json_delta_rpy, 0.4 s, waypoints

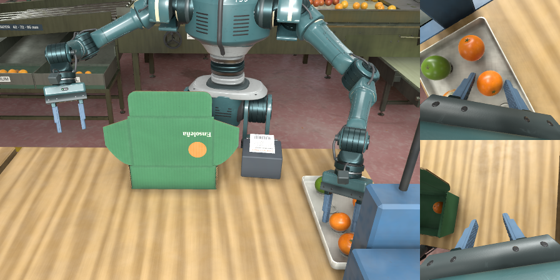R 511 -359 162, 38 24 -90, 53 -85 0, 55. L 594 402 29, 35 -2 -94, -45 -88 -15, 63. Base. Camera 1408 244 692, -85 -19 -49, -22 98 1

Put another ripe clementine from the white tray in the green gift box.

{"right": {"position": {"x": -0.1, "y": 0.0, "z": 0.0}}, "left": {"position": {"x": 0.8, "y": -0.1, "z": -0.7}, "rotation": {"roll": 0.1, "pitch": -0.2, "yaw": 0.0}, "grip": 0.54}}
